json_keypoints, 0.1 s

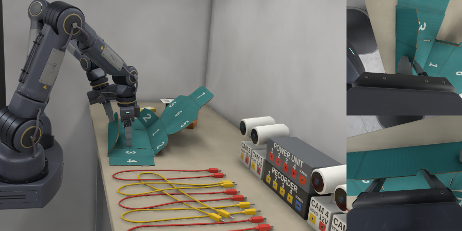R 402 -21 15, 9 -1 -100, 7 100 0, 108. L 350 89 56, 33 -16 -93, 94 -6 35, 0. Base. Camera 234 -1405 466, 22 94 -25, 97 -21 7
{"right": {"points": [391.8, -19.8, 134.9, 397.6, -84.6, 15.3, 406.9, 43.5, 15.3]}, "left": {"points": [310.5, 108.7, 167.8, 359.7, 88.5, 59.8, 341.0, 89.7, 52.9]}, "base": [0.0, 0.0, 0.000]}

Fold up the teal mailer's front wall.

{"right": {"points": [391.8, -20.7, 117.8, 397.7, -85.8, -1.7, 406.9, 42.9, -1.7]}, "left": {"points": [295.9, 124.0, 175.2, 329.0, 101.9, 61.5, 309.0, 101.7, 57.6]}, "base": [-0.1, 0.1, 0.000]}
